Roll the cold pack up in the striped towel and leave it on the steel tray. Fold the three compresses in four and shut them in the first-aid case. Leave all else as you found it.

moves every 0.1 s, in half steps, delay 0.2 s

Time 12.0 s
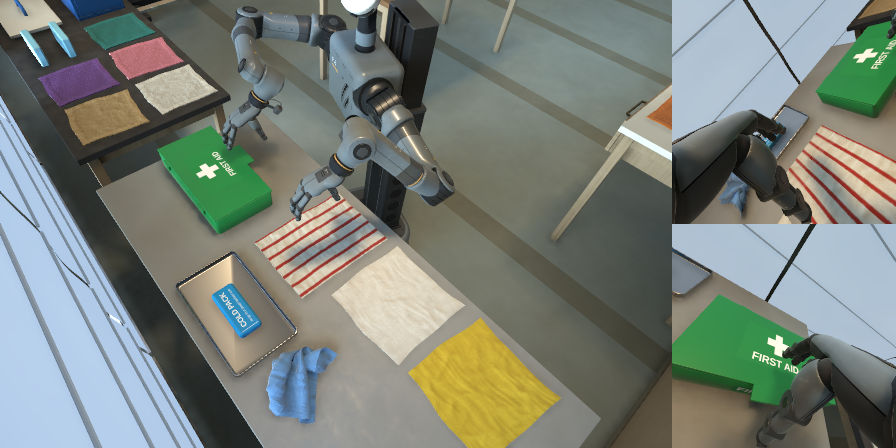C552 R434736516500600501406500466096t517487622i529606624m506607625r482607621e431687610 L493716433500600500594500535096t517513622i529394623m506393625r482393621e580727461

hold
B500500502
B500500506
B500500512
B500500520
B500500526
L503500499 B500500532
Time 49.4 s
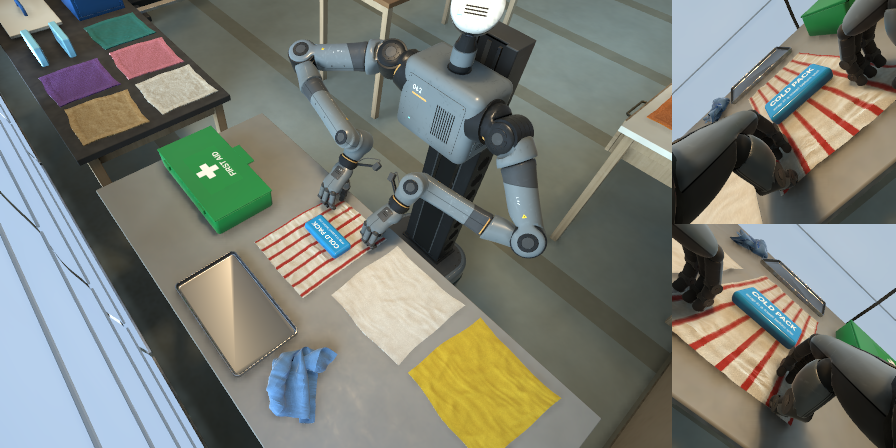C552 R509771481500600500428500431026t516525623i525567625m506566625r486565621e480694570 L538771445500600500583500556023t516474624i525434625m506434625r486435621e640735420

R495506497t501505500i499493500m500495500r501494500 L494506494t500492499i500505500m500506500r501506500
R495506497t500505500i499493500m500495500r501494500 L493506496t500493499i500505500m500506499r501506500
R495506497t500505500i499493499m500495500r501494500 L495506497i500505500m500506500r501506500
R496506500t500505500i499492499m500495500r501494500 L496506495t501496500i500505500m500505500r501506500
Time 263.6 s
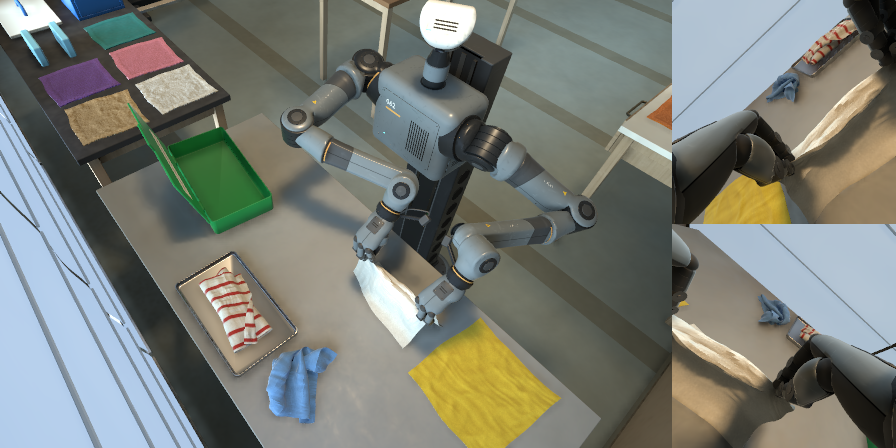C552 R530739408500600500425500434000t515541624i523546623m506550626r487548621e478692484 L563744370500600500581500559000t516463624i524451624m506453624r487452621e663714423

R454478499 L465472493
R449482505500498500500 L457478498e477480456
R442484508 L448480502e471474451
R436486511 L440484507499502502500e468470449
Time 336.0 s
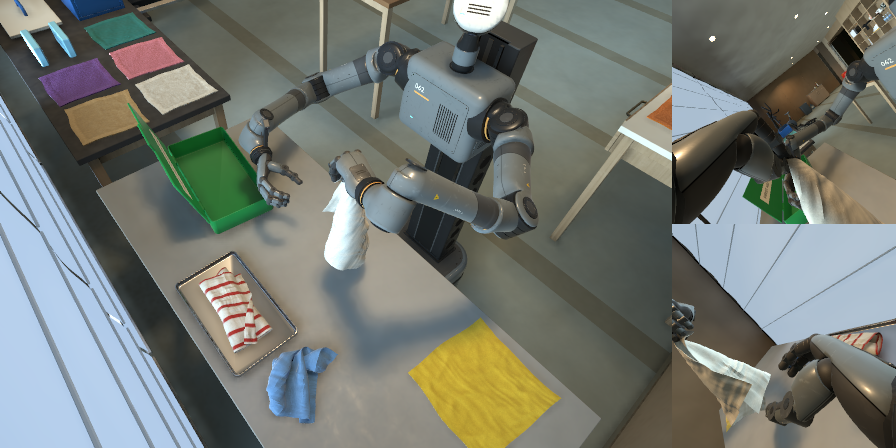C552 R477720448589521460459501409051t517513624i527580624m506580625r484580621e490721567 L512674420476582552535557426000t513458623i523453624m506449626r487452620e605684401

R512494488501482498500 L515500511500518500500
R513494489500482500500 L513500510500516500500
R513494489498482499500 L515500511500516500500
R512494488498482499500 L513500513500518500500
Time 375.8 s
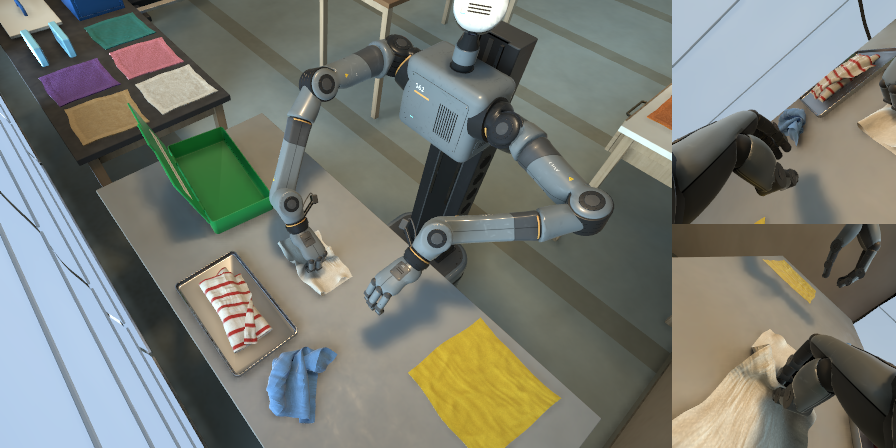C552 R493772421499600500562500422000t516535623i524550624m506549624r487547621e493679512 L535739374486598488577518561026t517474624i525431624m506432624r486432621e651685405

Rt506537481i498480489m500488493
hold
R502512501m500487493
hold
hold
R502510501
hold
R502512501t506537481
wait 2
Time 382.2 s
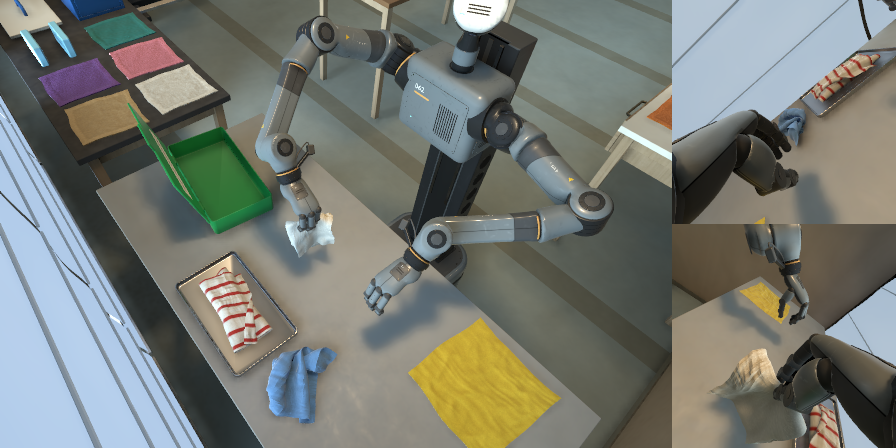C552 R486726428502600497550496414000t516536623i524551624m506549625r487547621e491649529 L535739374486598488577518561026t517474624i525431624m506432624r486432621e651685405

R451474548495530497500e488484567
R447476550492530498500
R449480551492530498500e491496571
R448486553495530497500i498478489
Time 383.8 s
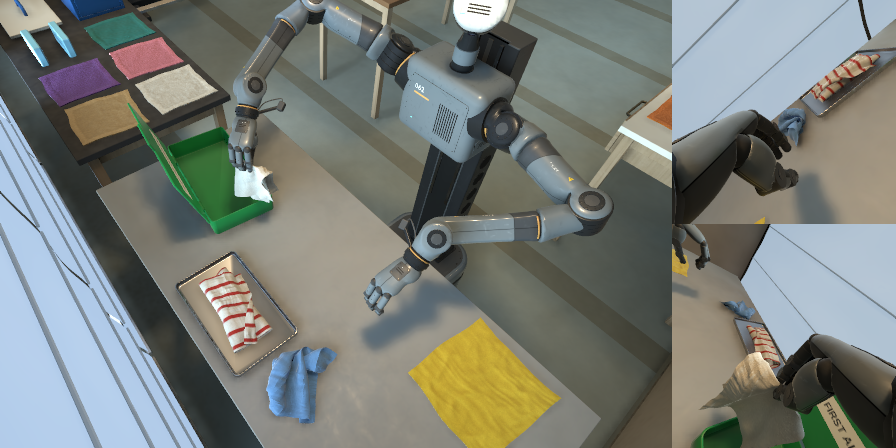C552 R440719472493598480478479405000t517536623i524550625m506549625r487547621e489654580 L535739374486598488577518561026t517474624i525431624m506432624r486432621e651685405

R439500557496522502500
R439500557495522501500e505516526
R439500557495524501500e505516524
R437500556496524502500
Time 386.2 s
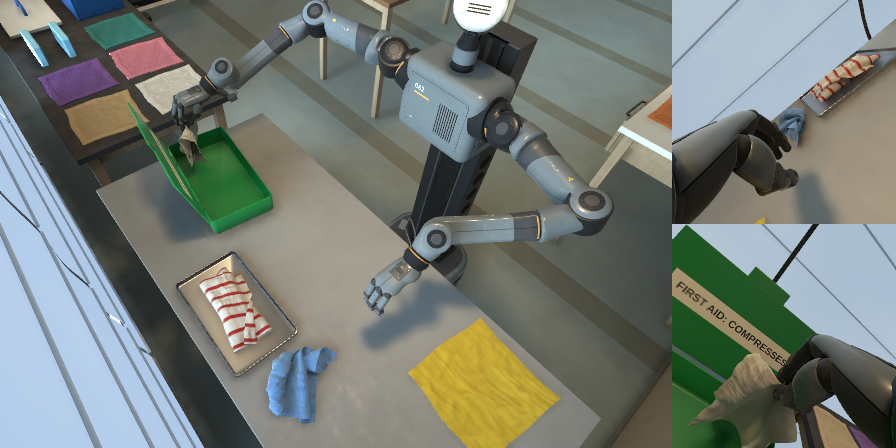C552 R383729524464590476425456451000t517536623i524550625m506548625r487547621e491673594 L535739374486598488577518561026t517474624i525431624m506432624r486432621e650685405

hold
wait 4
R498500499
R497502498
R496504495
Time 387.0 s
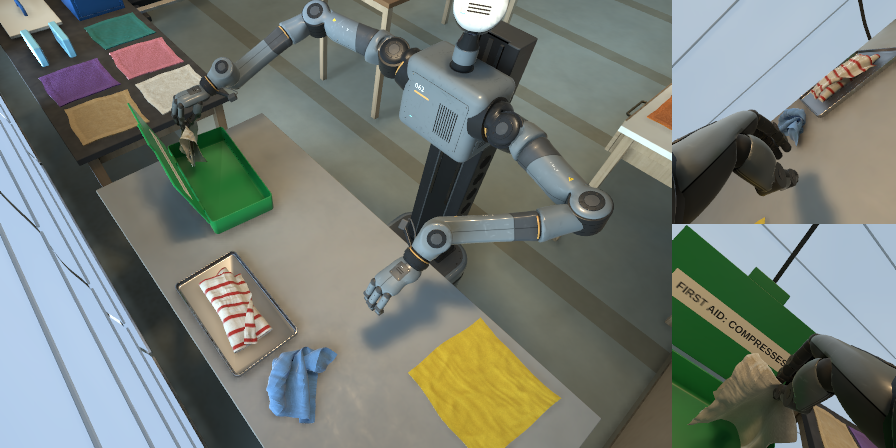C552 R383729524463590476425456451000t517536623i524550625m506548625r487547621e490674594 L535739374486598488577518561026t517474624i525431624m506432624r486432621e650685405

R494504494
R492504493
R492504493499500502500
R494506494
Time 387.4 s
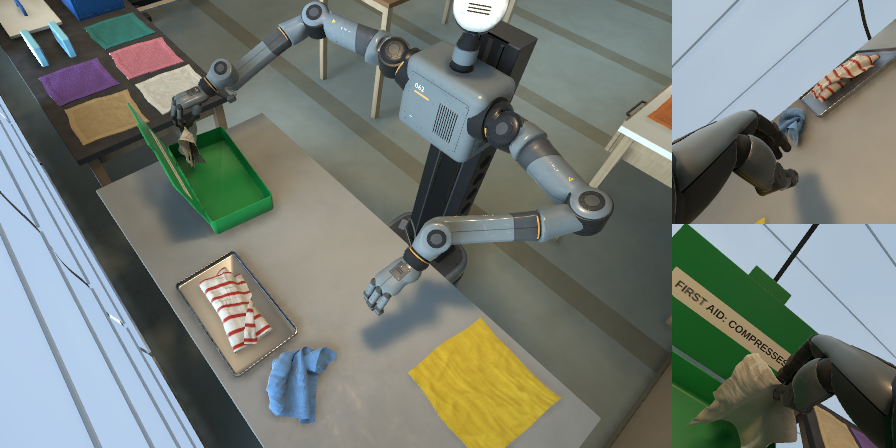C552 R382730523464590476425456451000t517536623i524550625m506548625r487547621e489675593 L535739374486598488577518561026t517474624i525431624m506432624r486432621e650685405

R493508496
R492506493
R494506494499500502500
R493506496
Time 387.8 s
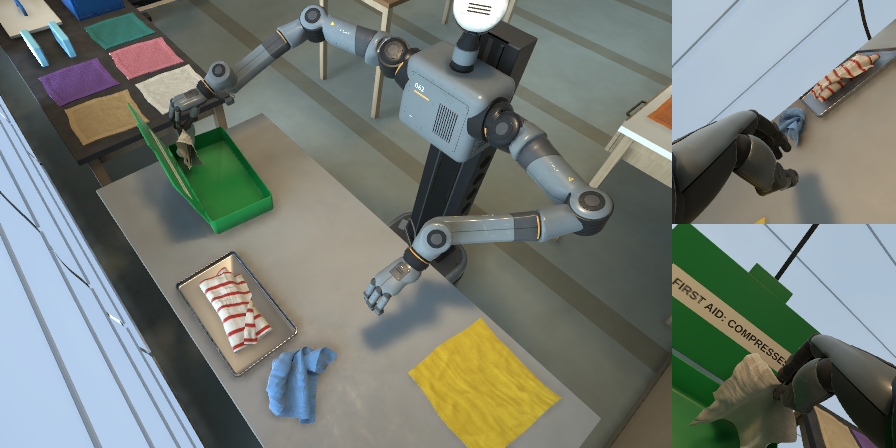C552 R381731521463590476425456451000t517536623i524550625m506548625r487547621e488677591 L535739374486598488577518561026t517474624i525431624m506432624r486432621e650685405

R493508496
R494508494
R496508495499502502500
R496508495
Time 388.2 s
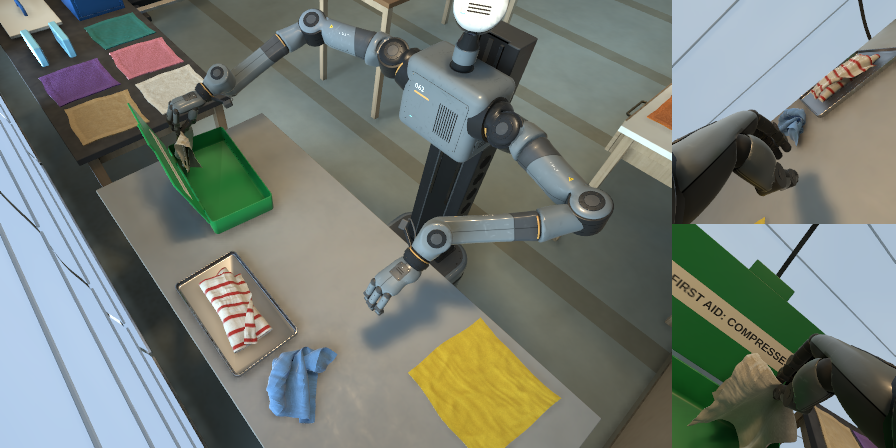C552 R379733520462589475425455451000t517536623i524550625m506548625r487547621e487680590 L535739374486598488577518561026t517474624i525431624m506432624r486432621e650685405

R496510495
R496508495499498502500
R498508496
R497510498499500502500
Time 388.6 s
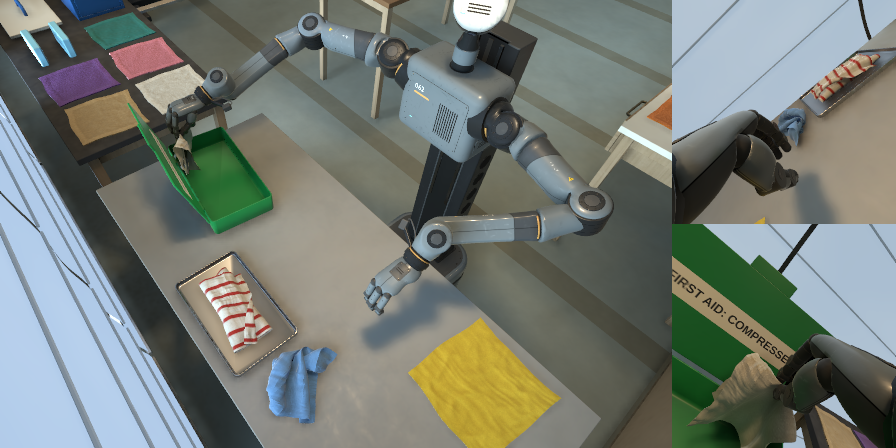C552 R378735519461589475426454451000t517536623i524550625m506548625r487547621e487683589 L535739374486598488577518561026t517474624i525431624m506432624r486432621e650685405

R498510499
R500512500
R500510500
R502510501
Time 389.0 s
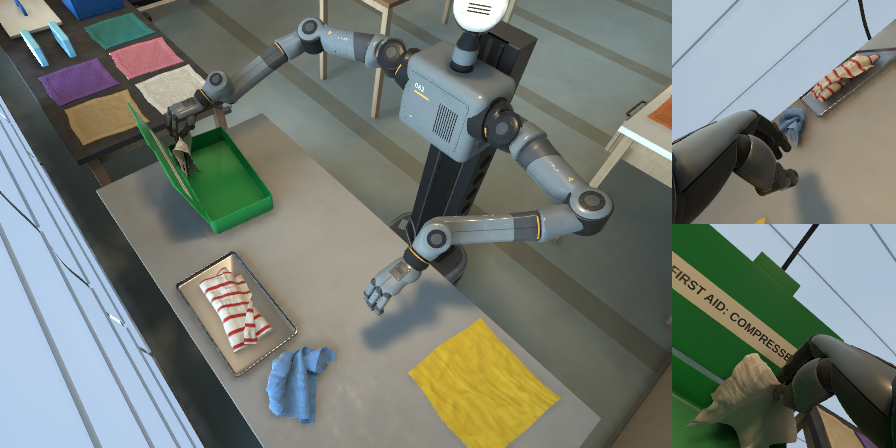C552 R377737519461588474426453452000t517536623i524550625m506548625r487547621e487686589 L535739374486598488577518561026t517474624i525431624m506432624r486432621e650685405

R502512501
R502510501
R503510502
R505510503
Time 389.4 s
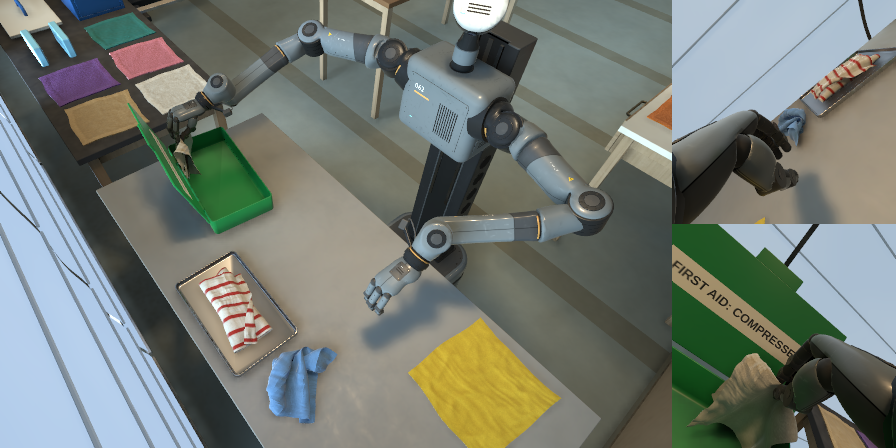C552 R378740519461588474426453452000t517536623i524550625m506548625r487547621e487688589 L535739374486598488577518561026t517474624i525431624m506432624r486432621e650685405

R505510503
R503510502
R503510502
R503510502
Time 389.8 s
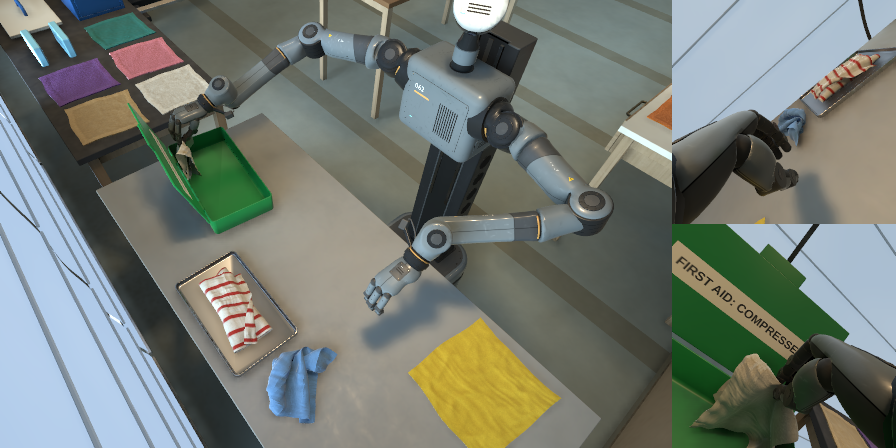C552 R378742519461588474426453452000t517536623i524550625m506548625r487547621e487690590 L535739374486598488577518561026t517474624i525431624m506432624r486432621e650685405

R505510503
R505510503
R505510503
R505510503
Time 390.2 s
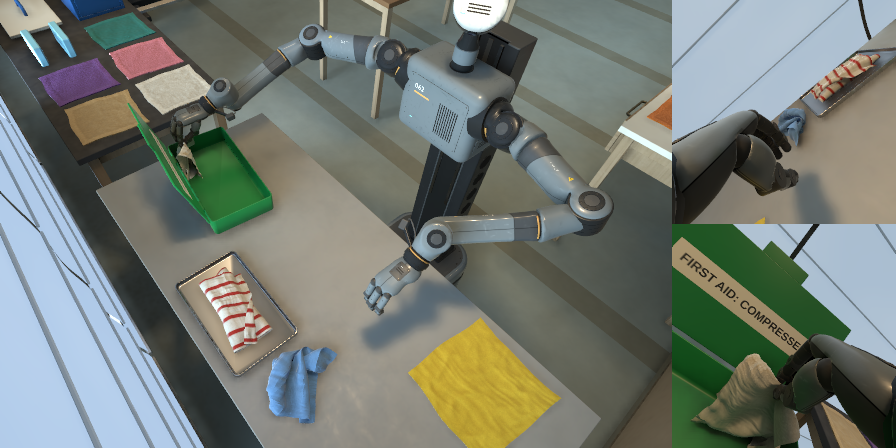C552 R379744520461588474426453452000t517536623i524550625m506548625r487547621e488692591 L535739374486598488577518561026t517474624i525431624m506432624r486432621e650685405

R505510503
R505508503501500498500
R505508503
R505508503
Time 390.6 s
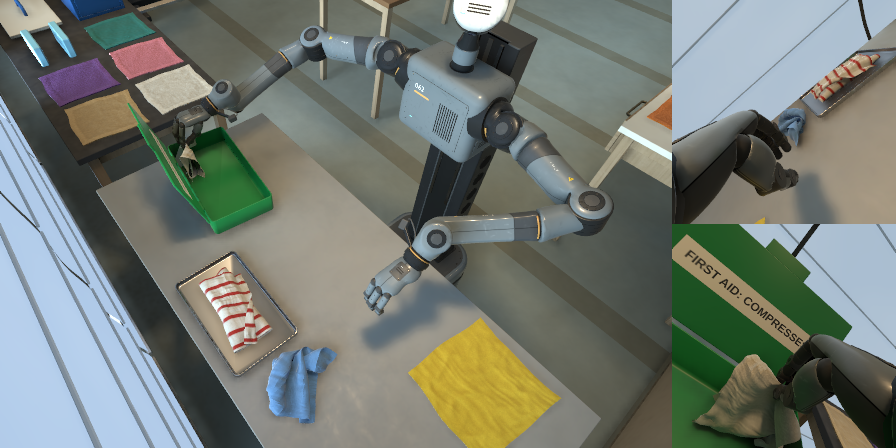C552 R381747521461589475426454451000t517536623i524550625m506548625r487547621e489693592 L535739374486598488577518561026t517474624i525431624m506432624r486432621e650685405

R507510504
R506510506501500498500
R505508503
R505506503
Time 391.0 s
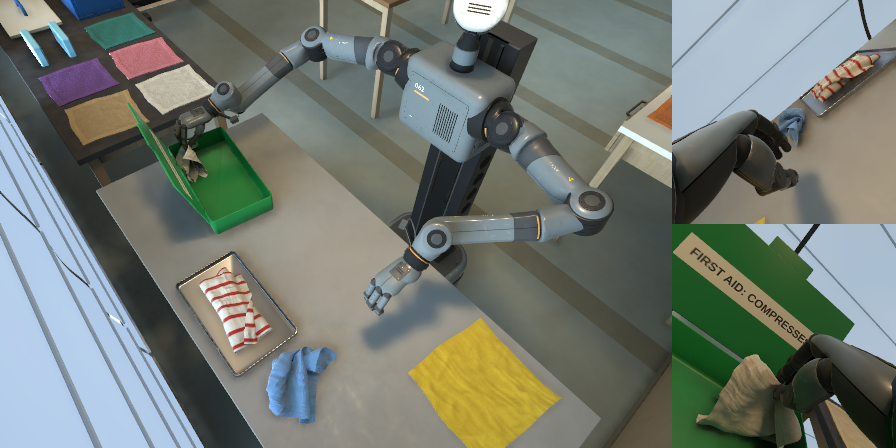C552 R382748521462589475426454451000t517536623i524550625m506548625r487547621e489694593 L535739374486598488577518561026t517474624i525431624m506432624r486432621e650685405

R507508504501500498500
R507508504
R507508504
R507510504501500498500
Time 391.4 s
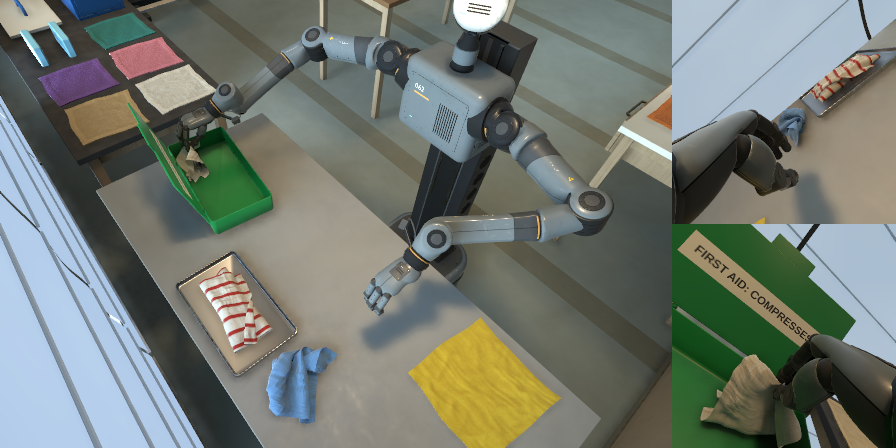C552 R383750522463589476425455451000t517536623i524550625m506548625r487547621e490694593 L535739374486598488577518561026t517474624i525431624m506432624r486432621e650685405

R507508504
R507506504
R507510504
R507508504501500498500
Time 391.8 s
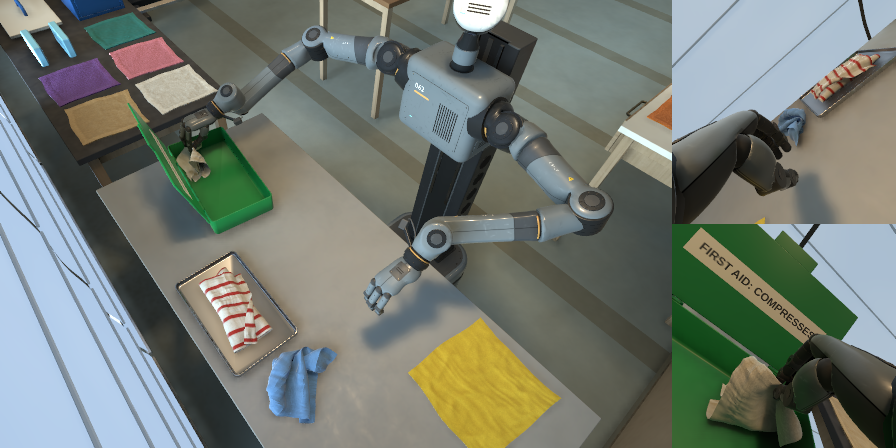C552 R384752523463590476425456451000t517536623i524550625m506548625r487547621e491695595 L535739374486598488577518561026t517474624i525431624m506432624r486432621e650685405

R506508506
R506506506
R507510504501500498500
R507508504
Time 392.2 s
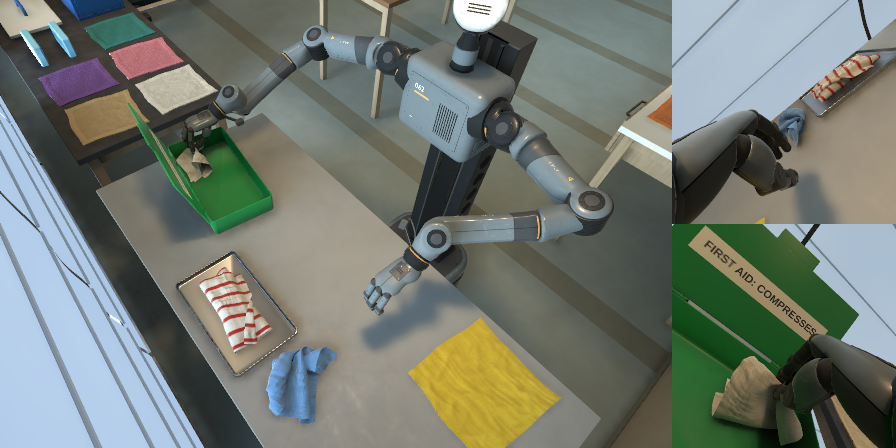C552 R386754524464590476424457451000t517536623i524550625m506548625r487547621e491695596 L535739374486598488577518561026t517474624i525431624m506432624r486432621e650685405

R505506503501500498500
R507508504
R507508504501500498500
R506510506502500497500
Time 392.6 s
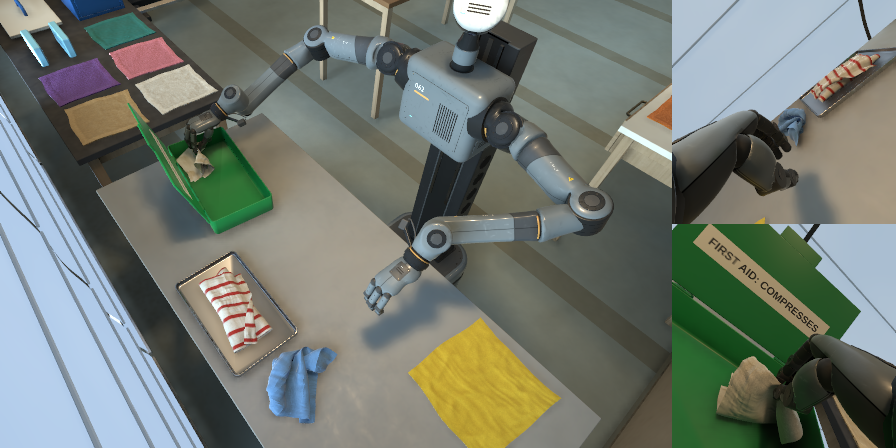C552 R387756525465591477424458450000t517536623i524550625m506548625r487547621e492695596 L535739374486598488577518561026t517474624i525431624m506432624r486432621e650685405

R505506503
R507508504501500498500
R507508504501500498500
R506508506502500497500
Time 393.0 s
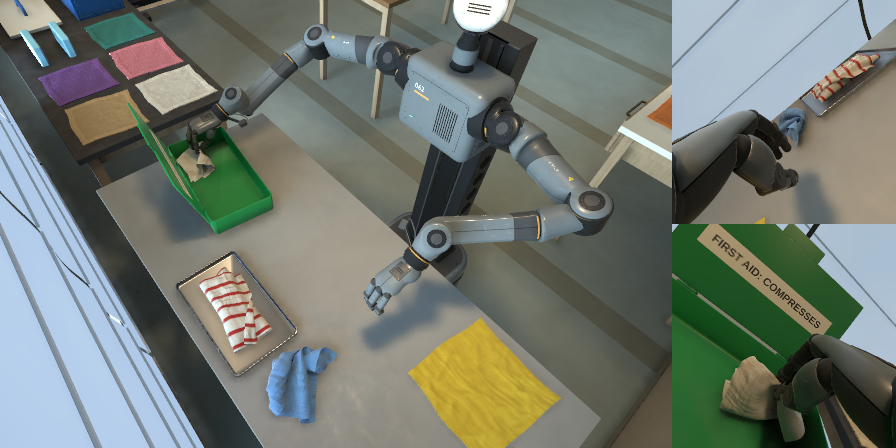C552 R389757526467592478423460450000t517536623i524550625m506548625r487547621e492695597 L535739374486598488577518561026t517474624i525431624m506432624r486432621e650685405

R507508504
R505508503501500498500
R507510504501500498500
R507508504502500497500
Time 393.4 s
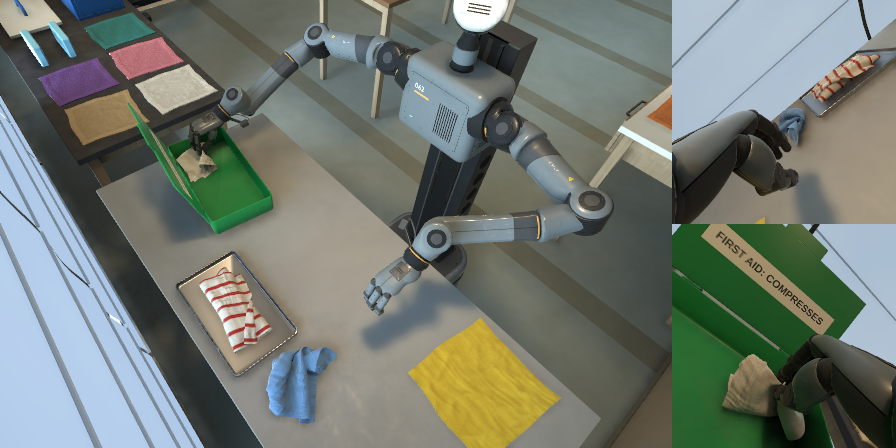C552 R390759527468592479423462449000t517536623i524550625m506548625r487547621e492694597 L535739374486598488577518561026t517474624i525431624m506432624r486432621e650685405

R507508504
R505506503501500498500
R507508504502500497500
R506506506
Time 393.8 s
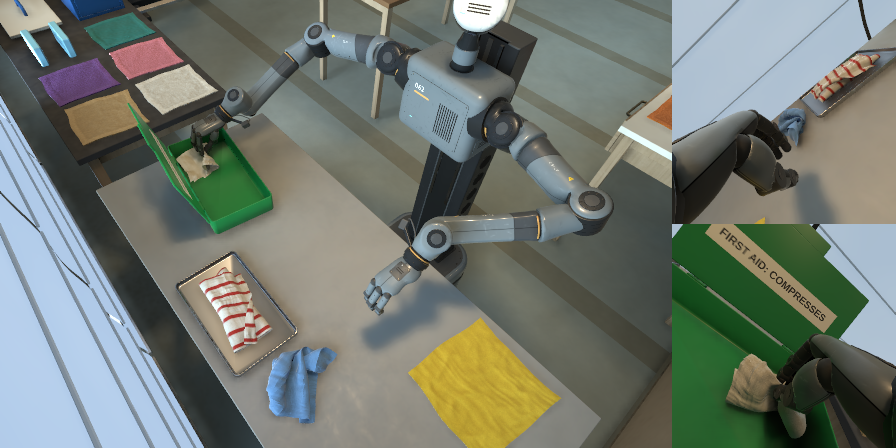C552 R392761528470593480422464449000t517536623i524550625m506548625r487547621e492693598 L535739374486598488577518561026t517474624i525431624m506432624r486432621e650685405

R507508504501500498500
R507510504502500497500
R505508503
R505508503504500498500
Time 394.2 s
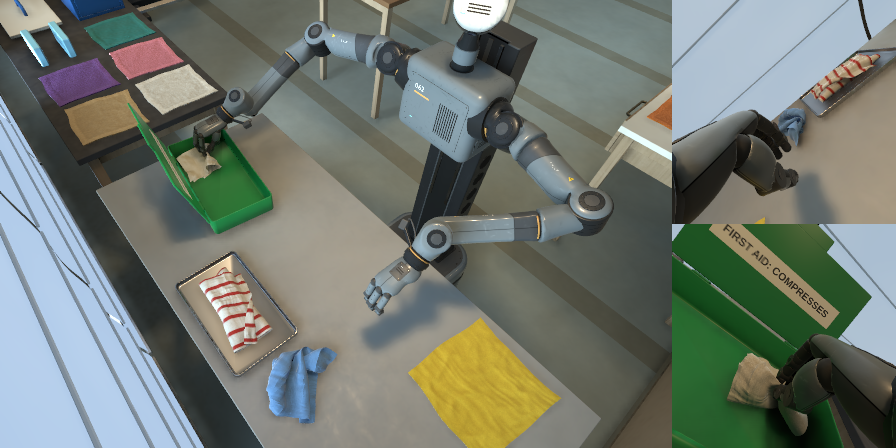C552 R393763529472594481421466449000t517536623i524550625m506548625r487547621e492692598 L535739374486598488577518561026t517474624i525431624m506432624r486432621e650685405

R507510504
R505506503502500497500
R507508504t505537481
R504506505502500497500
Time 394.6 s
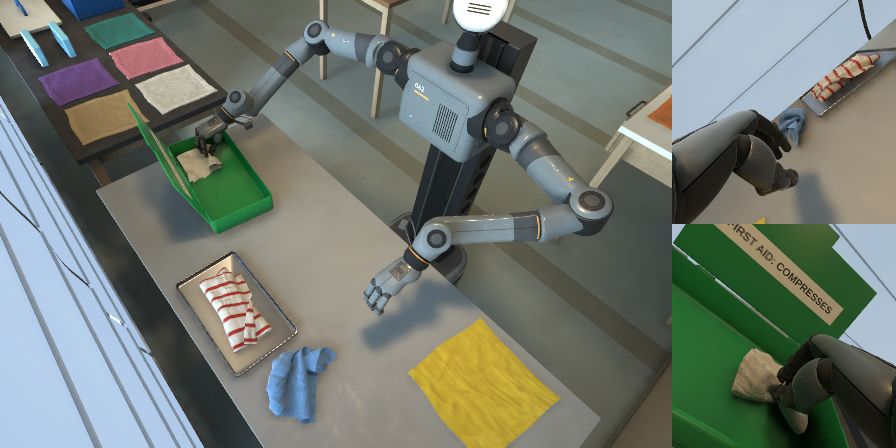C552 R394765530473595483421468448000t517536623i524550625m506548625r487547621e492691597 L535739374486598488577518561026t517474624i525431624m506432624r486432621e650685405

R504508505
hold
hold
hold
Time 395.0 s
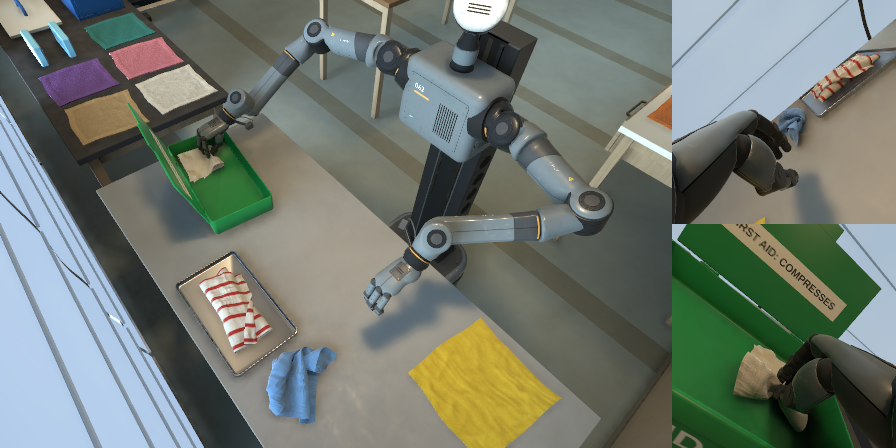C552 R395766530476596484420471447000t517536623i524550625m506548625r487547621e492690597 L535739374486598488577518561026t517474624i525431624m506432624r486432621e650685405

R502500501
R505502503499500502500
R509504505498500503500
R510504506498500503500
R509502505498500503500
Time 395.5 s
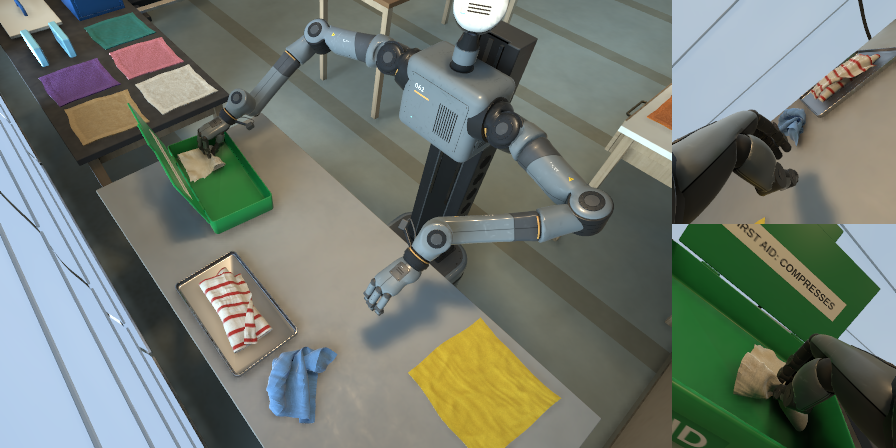C552 R396767531474595483420469448000t517536623i524550625m506548625r487547621e493692599 L535739374486598488577518561026t517474624i525431624m506432624r486432621e650685405

R509502505498500503500
R507504504498500503500
R505502503
hold
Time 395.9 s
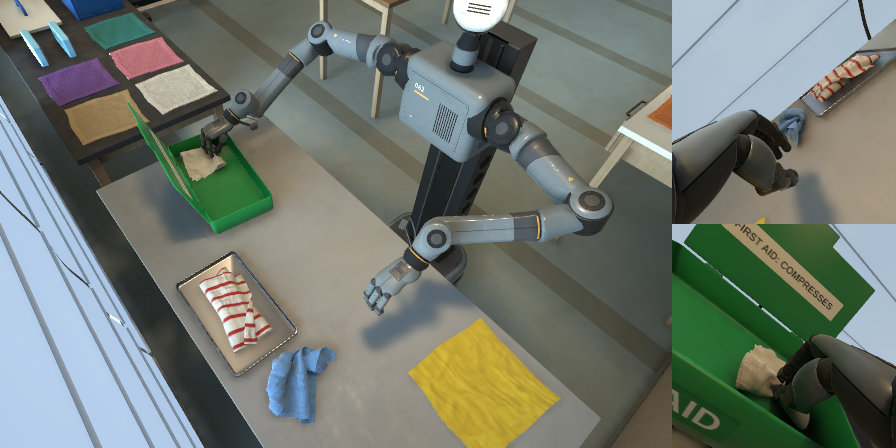C552 R398767532472594482421466448000t517536623i524550625m506548625r487547621e496695602 L535739374486598488577518561026t517474624i525431624m506432624r486432621e650685405

hold
R502500501
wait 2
Rt505537482i498478489
Rt504527488i499487493m500495496r500505500
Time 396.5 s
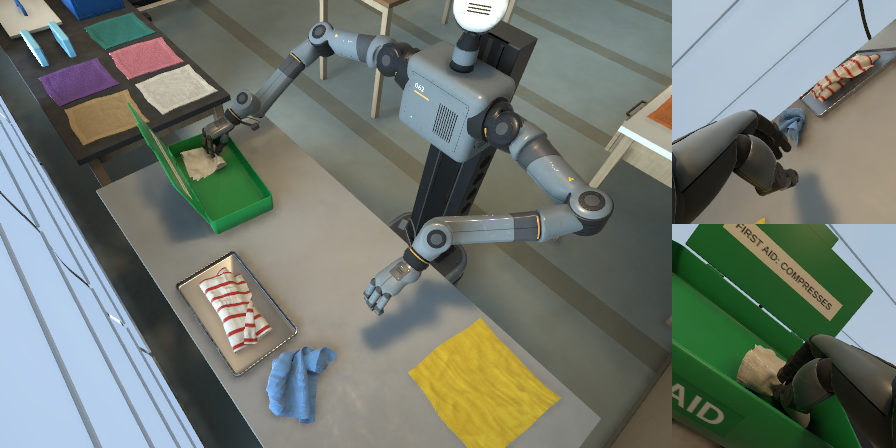C552 R398767532472594482421466448000t517536623i524550625m506548625r487547621e496695602 L535739374486598488577518561026t517474624i525431624m506432624r486432621e650685405

Rt501508497i500503499m500508499r499514501
Rt500493500i501512500m500515500r499516500
Rt500489501i501515500m500514500r499511500
R500500500t500486501i501514500m500513500r499508499
Rt500494501i501506500m500506500
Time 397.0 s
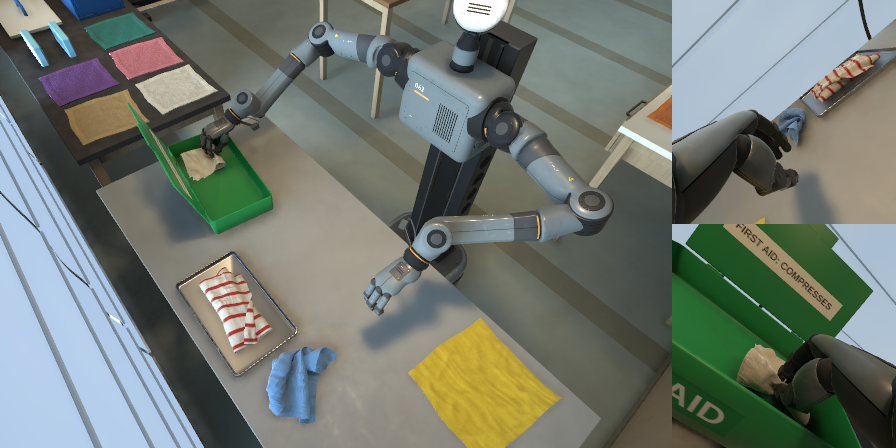C552 R398767532472594482421466448006t517536622i524558624m506559624r486561621e496695602 L535739374486598488577518561026t517474624i525431624m506432624r486432621e650685405

Rm500502500r500503500
Rt500501500
Ri500499500m500499500
hold
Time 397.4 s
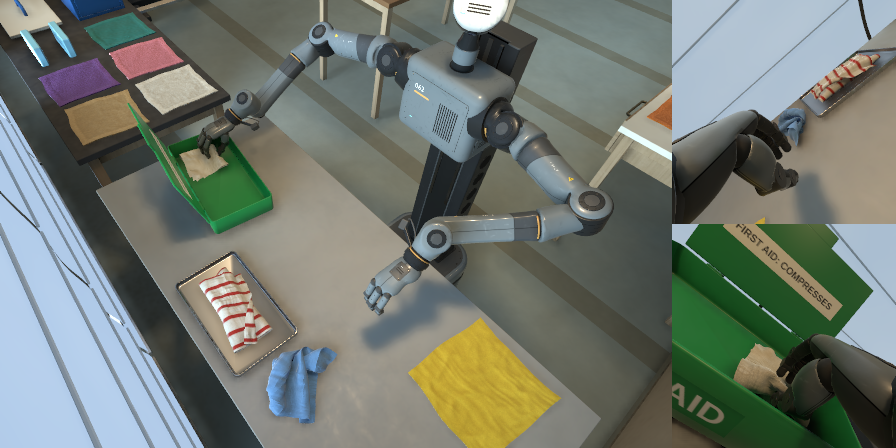C552 R398767532472594482421466448023t517527624i525566624m506566624r486567621e496695602 L535739374486598488577518561026t517474624i525431624m506432624r486432621e650685405

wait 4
R502498501
R502494504
R504486505501502498500
R507480504
R507472504502500497500
R508466502503500495500
